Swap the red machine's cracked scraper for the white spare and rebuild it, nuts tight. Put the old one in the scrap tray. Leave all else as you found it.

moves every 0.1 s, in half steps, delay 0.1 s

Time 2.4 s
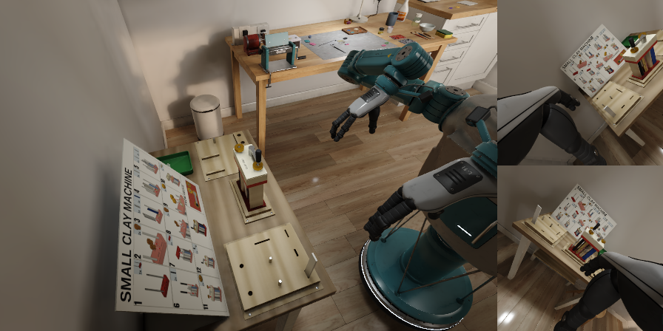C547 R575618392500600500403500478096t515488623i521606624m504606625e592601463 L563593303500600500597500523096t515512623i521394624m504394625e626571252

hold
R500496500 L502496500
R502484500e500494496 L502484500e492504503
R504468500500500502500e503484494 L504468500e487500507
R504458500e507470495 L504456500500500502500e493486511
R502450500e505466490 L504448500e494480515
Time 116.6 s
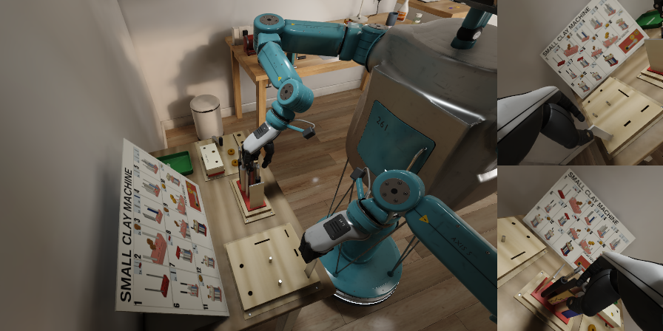C547 R503629371500600500405500468011t515527624i516564625m506543574e513567450 L533630306499600500595501532011t515472625i515435625m506456575e602592256

Rt499499501i499504501m500500501
hold
hold
Rt500499500
R500502500t500501500i500499500
R500510500t501506499i501495499m500500499
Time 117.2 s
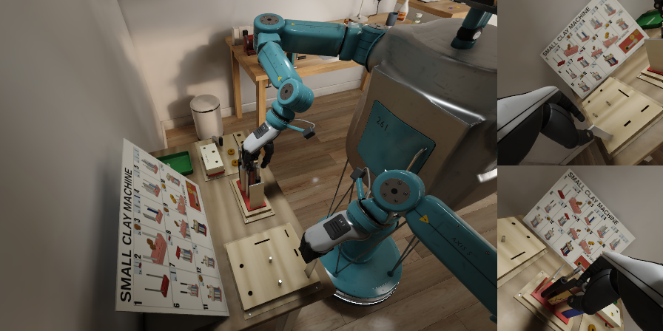C547 R503629371500600500405500468010t515528624i515565625m506543574e513567450 L533630306499600500595501532011t515472625i515435625m506456575e602592256

R500518500t500502500i500498500m500501500
R498524500t500504500i500496500
R498526500t500503500i500497500
R500518498t500504500i500495500
Rt500504500i501496500
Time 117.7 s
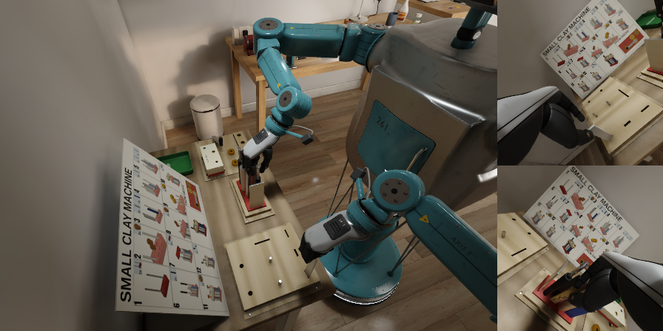C547 R503635371500600500405500468003t515534624i516559625m506544574e513570450 L533630306499600500595501532011t515472625i515435625m506456575e602592256

R502502500t500504500i501496500m500499500
Rt500504500i501495500
Rt500504500
Rt500502500i500496500
Rt500503499i500497499m500500499
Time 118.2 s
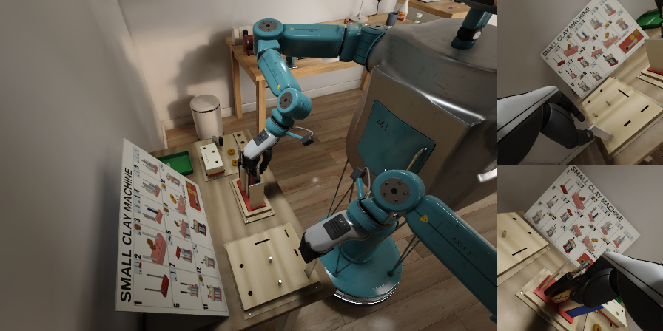C547 R503635370500600500405500468000t515538625i517555626m506543574e513571449 L533630306499600500595501532011t515472625i515435625m506456575e602592256

Rt500507497i501493497m500500497
R500498500
R500484500t500509497i501492497m500500497
R500466500m500500497
R500448500t501508498m500500497
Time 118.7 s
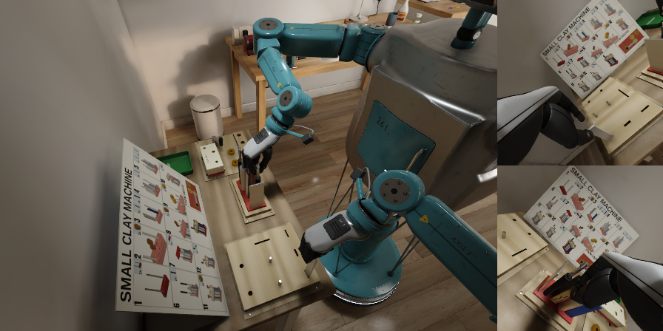C547 R503633371500600500405500468000t515539624i516554625m506543571e513570450 L533630306499600500595501532011t515472625i515435625m506456575e602592256

R500432500m500500497e503460503
R500416500e506446508
R500404500m500500497
R500396500
R500398500i501491497m500500497
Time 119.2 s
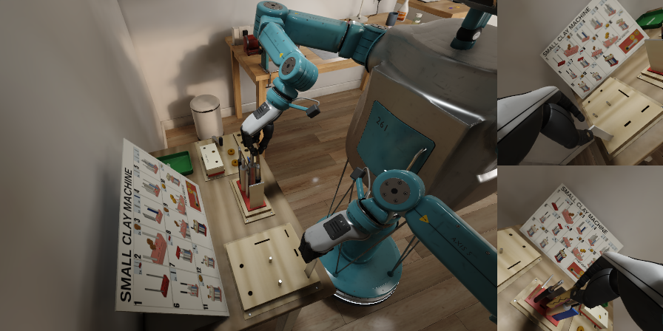C547 R503611370500600500405500468000t515540624i516554626m506543567e515559451 L533630306499600500595501532011t515472625i515435625m506456575e602592256

R498400500
R500404500e515450497
R502422500m500501498e514458495
R500444500e511470498
R500472500e505486495
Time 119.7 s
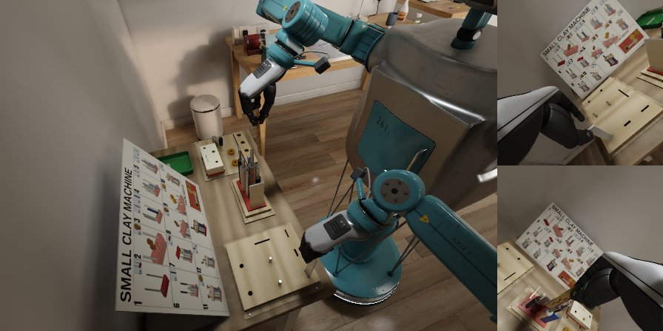C547 R503587371500600500405500468000t515539624i516554626m506544564e518547452 L534630306499600500595501532011t515472625i515435625m506456575e602592256

hold
hold
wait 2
R484502515498506500500
R467500533494514501500
R445500557490522500500
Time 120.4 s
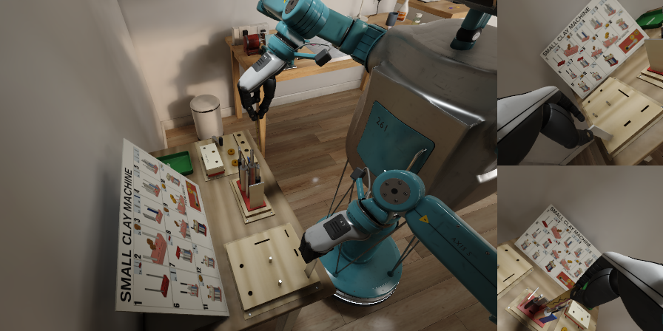C547 R502585371500600500405500469000t515539624i516554626m506545563e519546452 L534630306499600500595501532011t515472625i515435625m506456575e602592256

R431502574487528501500
R423510585485534501500e518526570
R421520584485536503500e520528564
R424536581486536505500e519536560
R426552579486536505500e517540551
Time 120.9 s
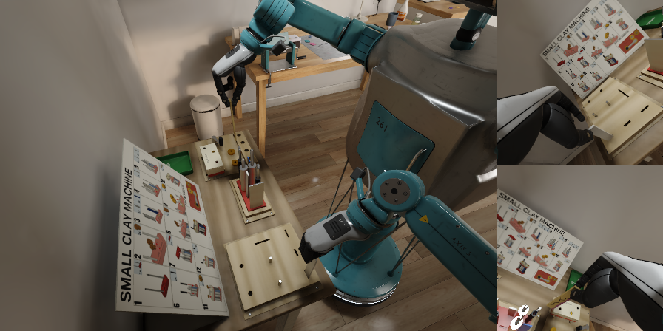C547 R484587390497599488400497496000t515539624i516554626m506545563e522552469 L533630306499600500595501532011t515472625i515435625m506456575e602592256

R429560576486536505500
R428560569486536507500
R425562556486536509500
R422558541488536509500
R419556520488536509500
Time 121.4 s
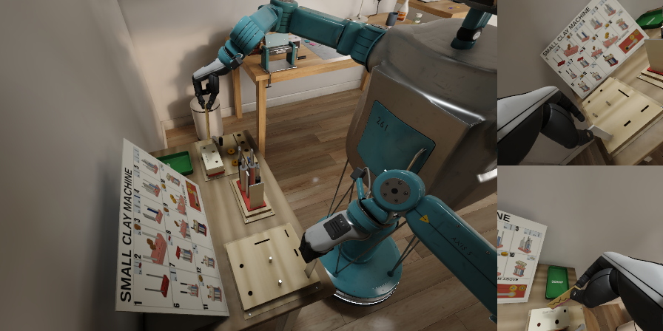C547 R464603409486597478405493529000t515539624i516554626m506545563e526563479 L533630306499600500595501532011t515472625i515435625m506456575e602592256

R416554501489536510500e470520454
R410552481489536512500e461518431
R405548465491536512500
R404546453491536512500
R408546445490534514500
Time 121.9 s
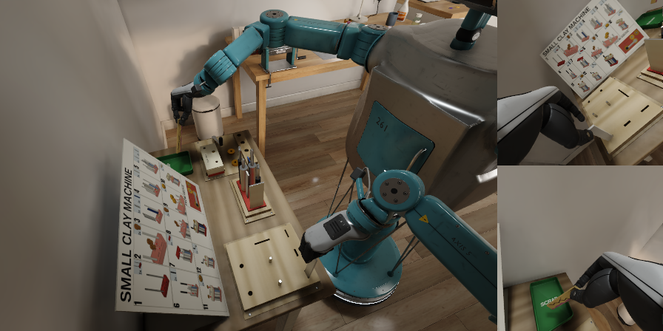C547 R440617409470592475420490560000t515539624i516554626m506545563e518570465 L533630306499600500595501532011t515472625i515435625m506456575e602592256

R423546451493530513500
R443544462495524511500
R467540476
R485536486499504504500e501516461
R495522495
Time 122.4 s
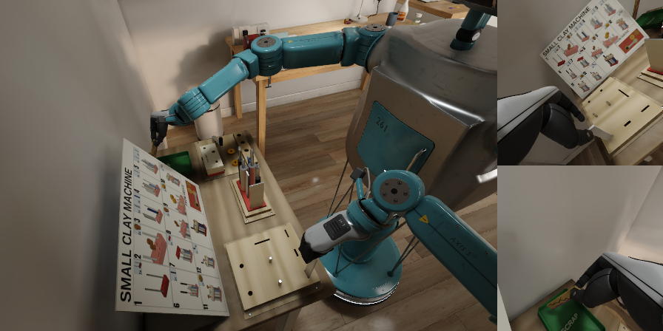C547 R421629399457588479438488577000t515539624i516554626m506545563e512579438 L533630306499600500595501532011t515472625i515435625m506456575e602592256

hold
hold
R500500498
R500500498
hold
hold
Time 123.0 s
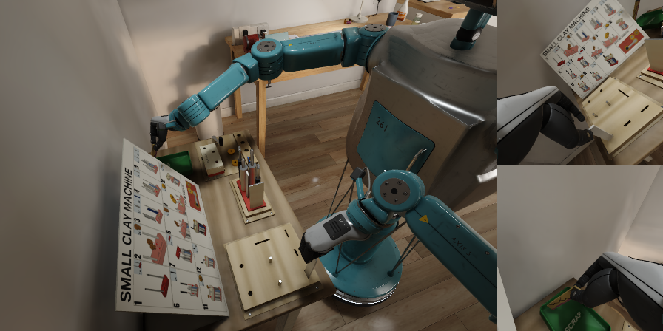C547 R421632399456587479438487577000t515539624i516554626m506545563e512580435 L533630306499600500595501532011t515472625i515435625m506456575e602592256

hold
R500518498
R500536498499500498500t502506499i501493498
R503540503t502505499i501494498m500500501
R508534508m500500502
R515526516t502504498
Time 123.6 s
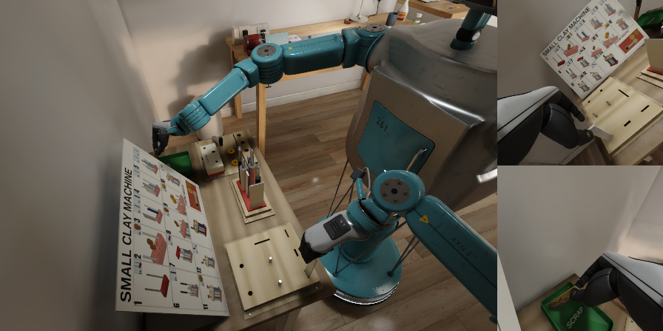C547 R421638398457588479438488578000t515539625i516554626m506545563e513583434 L533630306499600500595501532011t515472625i515435625m506456575e602592256

R522522522i501495498m500500502
R524524522t501504499m500500502
R524526522
R522528522
R520528521i500496499m500499501
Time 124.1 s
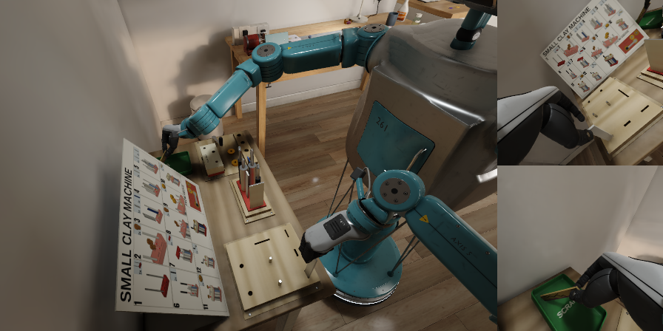C547 R427645404457588479438488578000t516538625i517553625m506544566e514586445 L533630306499600500595501532011t515472625i515435625m506456575e602592256

R518528519
R517530516e505506515
R513534515m500500501e504506511
R511534515
R509536514
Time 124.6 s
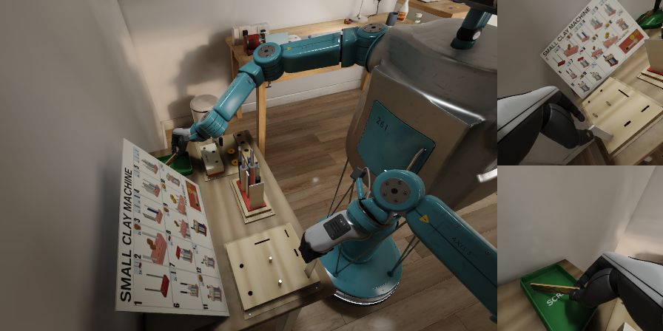C547 R431652409457588479438488577000t516538625i516554626m507544567e515588448 L533630306499600500595501532011t515472625i515435625m506456575e602592256

R507534512
R506536510
R504532509t500503499i501497499
R503520505t500501500i500499500
Rt500499500i500501500
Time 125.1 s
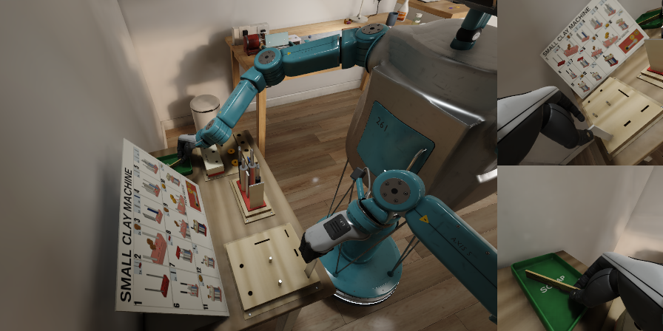C547 R433662412457588479438488578000t516538625i516554626m506544568e516593449 L533630306499600500595501532011t515472625i515435625m506456575e602592256

Rt500499500i500501500
Rt500498500i500502500
Rt500497500i499503500
Rt500495500i499506500m500500501
Rt500495500i499506500m500500502
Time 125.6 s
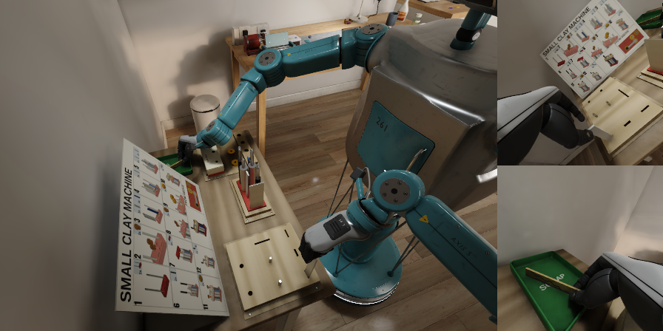C547 R433662412457588479438488578000t516536625i516556626m506544568e516593449 L533630306499600500595501532011t515472625i515435625m506456575e602592256

Rm500499503
Rm500499504
hold
Rm500500502
Rm500501502
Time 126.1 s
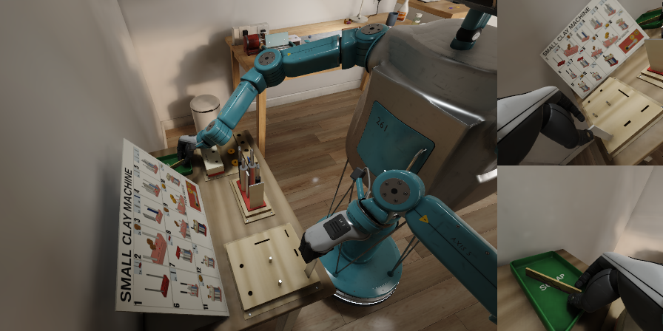C547 R433662412457588479438488578006t516531625i515562626m507543573e516593449 L533630306499600500595501532011t515472625i515435625m506456575e602592256

hold
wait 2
R505482503t500499500i500501500
R513462507
R518448510t500498500i500502500
R520444509t500499500e501464537
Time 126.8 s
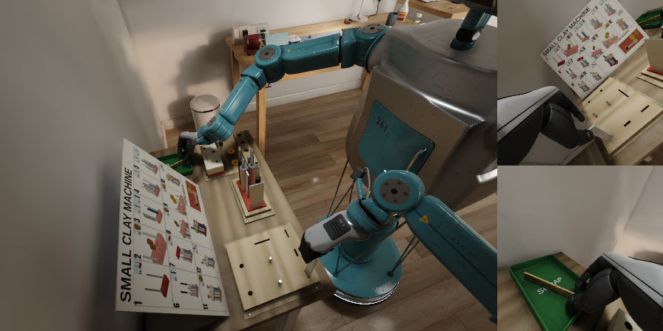C547 R435657413457588479438488578008t515530625i515563626m507544574e516591452 L533630306499600500595501532011t515472625i515435625m506456575e602592256

R525446508t500497500i500503500e502464533
R528454504502496499500t500499500i500501500
R530466503506474491500t500496500i500504500
R529478499510452482500t500499500i500501500
R532486495515440479500t500495500i500505500
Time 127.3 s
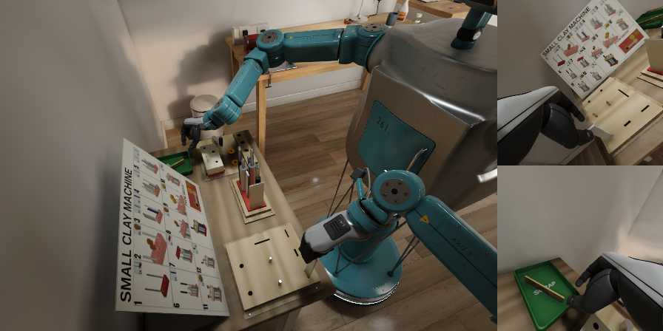C547 R442645414463590477428489569013t515527625i515566626m507544575e518583463 L533630306499600500595501532011t515472625i515435625m506456575e602592256

R535492492519434480500t500500499i500501500e517470543
R537494490523432483500t500494500i500506500e515470534
R540496489524432485500t500499500i500501500e512474526
R542496487526432488500t500494500i500506499e510478519
R540498487527432490500t500499500i500501500e507480514
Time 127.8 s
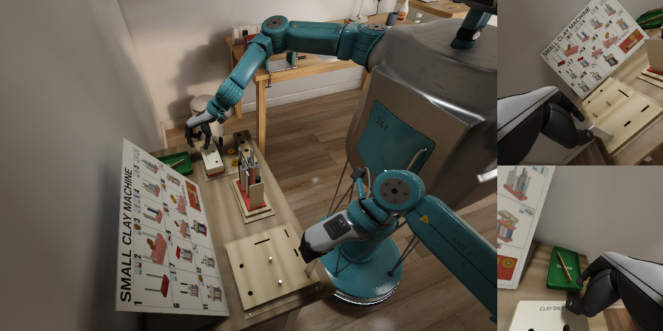C547 R453644412493598482401495513019t515523625i515571626m507544575e522576473 L533630306499600500595501532011t515472625i515435625m506456575e602592256

R536506488526436494500t500494500i500506500e503484507
R531512489523444497500t500498500i500502500
R522520493515464499500t500494500i500506500
R513524497
R506520499t500496500
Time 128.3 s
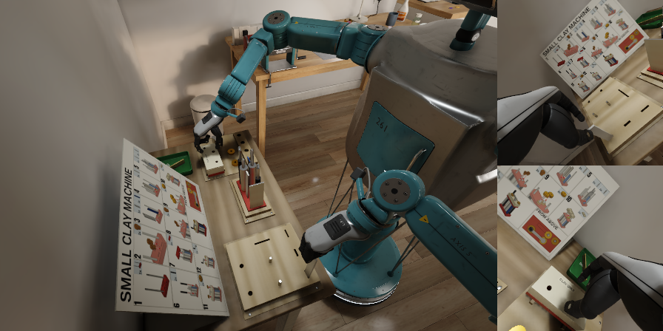C547 R462647410500600500406500467030t515516625i515578626m507544575e523573475 L534630306499600500595501532011t515472625i515435625m506456575e602592256

hold
hold
hold
hold
L500512502500500498500t500496499i500503499m500500499
L501524502t500492498i501506498m500500497
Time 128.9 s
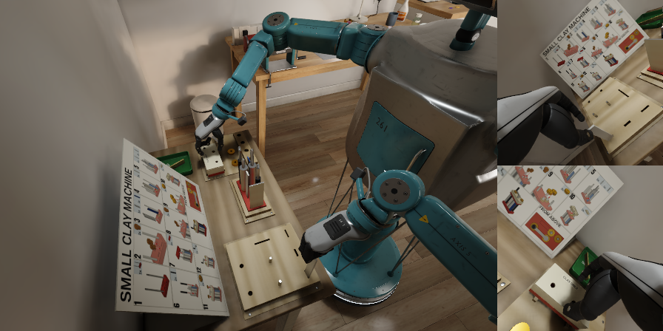C547 R462648410501600500405500467032t515515625i515579626m507544575e523574475 L533631306499600500595501532011t515471625i515435625m506456575e602592256

L501532502t500494500i501505500m500501500
L502532500i500502501m500500501
L500522500t500499501i500501501
Lt500496500i500504500
Lt500495500i501505500
